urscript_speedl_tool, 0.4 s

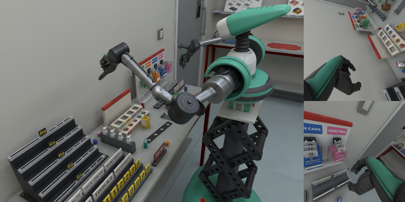R 216 661 1649, -20 98 -6, -19 2 98, 32, tips 15 23 124, 24 69 125, 6 70 125, -10 40 66, -22 39 60. L -242 425 971, -69 72 10, -15 -1 -99, 24, tips 15 -20 124, 15 -74 126, 6 -43 74, -10 -40 66, -21 -39 59. Base. Camera 1675, -2 51 86, 100 3 0

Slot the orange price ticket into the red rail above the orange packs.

speedl(in_tool([0.061, -0.084, 0.092, 0.24, -0.02, -1.08]), a=5) # right
rq_move(181) # right
set_thumb([0.001, 0.005, 0.000]) # right
set_index([0.000, -0.004, -0.001]) # right
set_middle([0.000, 0.000, 0.000]) # right
set_ring([0.001, 0.001, -0.003]) # right
set_little([0.000, 0.000, 0.000]) # right
speedl(in_tool([0.000, 0.000, 0.000, 0.00, 0.00, 0.00]), a=5) # left
rq_move(191) # left
set_thumb([0.000, 0.000, 0.000]) # left
set_index([0.000, 0.000, 0.000]) # left
set_middle([0.000, 0.000, 0.000]) # left
set_ring([0.000, 0.000, 0.000]) # left
set_little([0.000, 0.000, 0.000]) # left
set_base([0.000, 0.000, 0.000])
